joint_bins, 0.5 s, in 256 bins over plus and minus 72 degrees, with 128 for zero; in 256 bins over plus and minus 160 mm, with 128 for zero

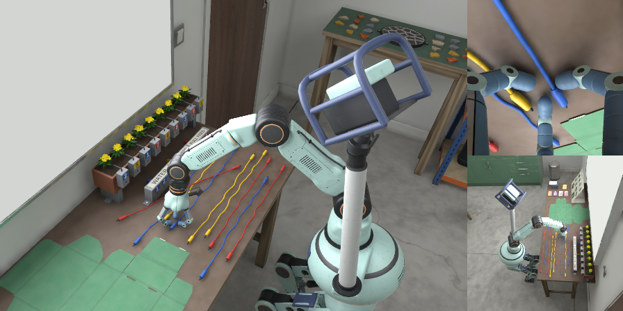R joints -20 34 88 5 44 -103, 503 221 0, 0 14 -99, -48 87 12, 26, tips 0 -20 131, 18 11 133, -18 10 132. Torso joints 137. Base. Camera -55 1090 1228, 29 -70 -65, -89 -44 8

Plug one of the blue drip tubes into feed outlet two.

128 127 128 128 129 128 30 128 131 129 124 126 128 131 127 128 128 128 128 128
